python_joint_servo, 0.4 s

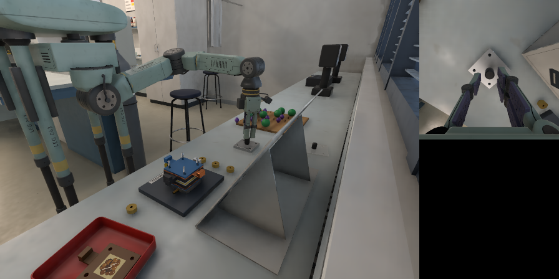R joints -86 106 93 92 73 87 -49, 644 344 67, 0 0 -100, 70 -72 0, 33. Torso joints 563. Base. Camera 953 -372 386, -52 75 -42, 82 57 -1
arm.servo_j([-1.508, 1.859, 1.615, 1.610, 1.281, 1.519, -0.861])
arm.gripper.move(0.033)
torso.move(0.563)
base.move(0.000, 0.000, 0.000)

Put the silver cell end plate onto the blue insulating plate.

arm.servo_j([-1.506, 1.854, 1.619, 1.612, 1.286, 1.513, -0.861])
